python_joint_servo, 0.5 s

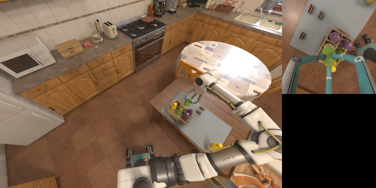R joints 0 127 10 105 127 -83 -107, 480 -484 268, 0 2 -100, -57 82 2, 18, tips 0 -15 198, 12 7 198, -15 9 198. Torso joints 269. Base. Camera 140 -19 980, 54 -6 -84, -13 -99 -1
arm.servo_j([-0.007, 2.220, 0.180, 1.824, 2.222, -1.443, -1.863])
arm.gripper.move(0.018)
arm.move_thumb(0.000, -0.015, 0.198)
arm.move_index(0.012, 0.007, 0.198)
arm.move_middle(-0.015, 0.009, 0.198)
torso.move(0.269)
base.move(0.000, 0.000, 0.000)

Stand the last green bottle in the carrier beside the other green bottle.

arm.servo_j([-0.070, 2.155, 0.088, 1.940, 2.100, -1.265, -1.807])
arm.gripper.move(0.021)
arm.move_thumb(0.000, 0.010, 0.188)
arm.move_index(-0.017, -0.010, 0.183)
arm.move_middle(0.017, -0.013, 0.182)
